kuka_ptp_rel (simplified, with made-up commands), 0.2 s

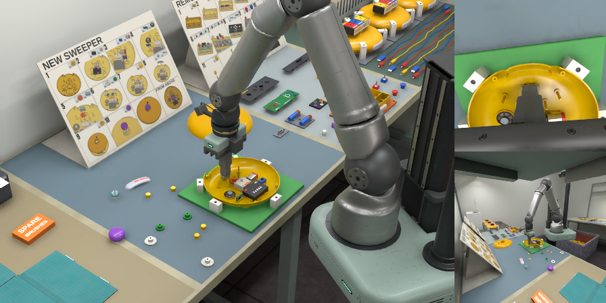R joints 63 25 2 127 -2 28 3, 233 -345 40, 0 0 -100, -88 -48 0, 0. Torso joints 486. Base. Camera 764 989 1112, -30 -76 -58, -93 37 0

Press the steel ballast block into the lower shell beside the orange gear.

PTP_REL {A1 -0.27, A2 -1.85, A3 0.13, A4 -0.29, A5 0.28, A6 2.17, A7 0.13}
GRIP(23.0)
